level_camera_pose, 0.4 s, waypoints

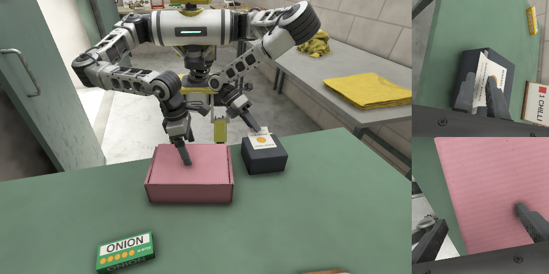R -60 434 488, 21 98 -5, -3 -4 -100, 101. L 164 447 604, 60 63 -49, 10 -67 -74, 17. Base. Camera 537, -1 62 78, 100 2 0
R485609372521598495497496400101 L541612401560563451510433426017 B500500500

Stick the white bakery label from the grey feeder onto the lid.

R485611372521598495498495400100 L541608400560563451510433427000
